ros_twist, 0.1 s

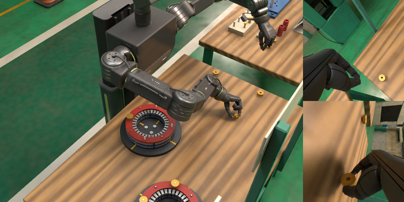R 486 118 22, 62 -32 -72, 47 88 0, 13, tips 13 20 104, 13 55 105, 5 37 57, -8 34 51, -17 33 46. L 453 359 238, 0 0 -100, -95 30 -1, 0, tips 12 -35 104, 15 -44 106, 5 -37 57, -8 -34 51, -18 -34 46. Base. Camera 801 -908 1172, -42 54 -72, 79 61 -1

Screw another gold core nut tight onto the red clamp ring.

right_twist: {linear: {x: 0.004, y: -0.005, z: 0.014}, angular: {x: 0.44, y: 0.79, z: -0.01}}
right_gripper: {position: 0.000}
right_thumb: {thumb_x: 0.000, thumb_y: 0.000, thumb_z: 0.000}
right_index: {index_x: 0.000, index_y: 0.000, index_z: 0.000}
right_middle: {middle_x: 0.000, middle_y: 0.000, middle_z: -0.012}
right_ring: {ring_x: 0.001, ring_y: -0.001, ring_z: -0.013}
right_little: {little_x: -0.003, little_y: 0.000, little_z: -0.011}
left_twist: {linear: {x: 0.000, y: 0.000, z: 0.000}, angular: {x: 0.00, y: 0.00, z: 0.00}}
left_gripper: {position: 0.000}
left_thumb: {thumb_x: 0.000, thumb_y: 0.000, thumb_z: 0.000}
left_index: {index_x: 0.000, index_y: 0.000, index_z: 0.000}
left_middle: {middle_x: 0.000, middle_y: 0.000, middle_z: 0.000}
left_ring: {ring_x: 0.000, ring_y: 0.000, ring_z: 0.000}
left_little: {little_x: 0.000, little_y: 0.000, little_z: 0.000}
cmd_vel: {linear: {x: 0.000, y: 0.000}, angular: {z: 0.00}}
